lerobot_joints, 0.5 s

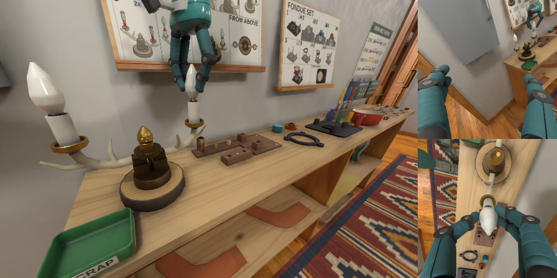R joints 109 60 -87 95 -72 85 -140, 482 -171 1054, 0 0 -100, 96 27 0, 25, tips 0 -22 146, 12 20 147, -12 22 147. L joints -4 31 99 133 -58 104 -131, 169 443 1155, 88 -43 -20, -47 -78 -41, 126, tips 0 75 145, 12 -74 147, -12 -74 147. Torso joints 481. Base. Head -29 25. Camera 189 -45 1070, 79 -45 -42, -49 -87 0
{"right_j1.pos": 109.1, "right_j2.pos": 60.2, "right_j3.pos": -87.3, "right_j4.pos": 94.6, "right_j5.pos": -71.5, "right_j6.pos": 85.4, "right_j7.pos": -140.4, "right_grip.pos": 20, "right_thumb_x.pos": 0.0, "right_thumb_y.pos": -21.6, "right_thumb_z.pos": 146.0, "right_index_x.pos": 11.5, "right_index_y.pos": 20.1, "right_index_z.pos": 147.1, "right_middle_x.pos": -11.5, "right_middle_y.pos": 21.7, "right_middle_z.pos": 147.1, "left_j1.pos": -3.7, "left_j2.pos": 31.5, "left_j3.pos": 98.9, "left_j4.pos": 132.5, "left_j5.pos": -58.0, "left_j6.pos": 103.7, "left_j7.pos": -131.1, "left_grip.pos": 100, "left_thumb_x.pos": 0.0, "left_thumb_y.pos": 75.1, "left_thumb_z.pos": 145.5, "left_index_x.pos": 11.5, "left_index_y.pos": -74.1, "left_index_z.pos": 146.5, "left_middle_x.pos": -11.5, "left_middle_y.pos": -74.1, "left_middle_z.pos": 146.5, "t1.pos": 481.4, "forward.pos": 0.0, "left.pos": 0.0, "turn_left.pos": 0.0, "pan.pos": -29.4, "tilt.pos": 24.7}

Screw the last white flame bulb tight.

{"right_j1.pos": 113.3, "right_j2.pos": 59.9, "right_j3.pos": -94.0, "right_j4.pos": 94.4, "right_j5.pos": -68.4, "right_j6.pos": 81.8, "right_j7.pos": -81.9, "right_grip.pos": 7, "right_thumb_x.pos": 0.0, "right_thumb_y.pos": -8.2, "right_thumb_z.pos": 141.5, "right_index_x.pos": 11.5, "right_index_y.pos": 11.0, "right_index_z.pos": 143.9, "right_middle_x.pos": -11.5, "right_middle_y.pos": 9.0, "right_middle_z.pos": 143.9, "left_j1.pos": -3.7, "left_j2.pos": 31.4, "left_j3.pos": 98.8, "left_j4.pos": 132.6, "left_j5.pos": -58.1, "left_j6.pos": 103.8, "left_j7.pos": -131.1, "left_grip.pos": 100, "left_thumb_x.pos": 0.0, "left_thumb_y.pos": 75.1, "left_thumb_z.pos": 145.5, "left_index_x.pos": 11.5, "left_index_y.pos": -74.1, "left_index_z.pos": 146.5, "left_middle_x.pos": -11.5, "left_middle_y.pos": -74.1, "left_middle_z.pos": 146.5, "t1.pos": 482.0, "forward.pos": 0.0, "left.pos": -0.2, "turn_left.pos": 0.0, "pan.pos": -29.4, "tilt.pos": 24.7}
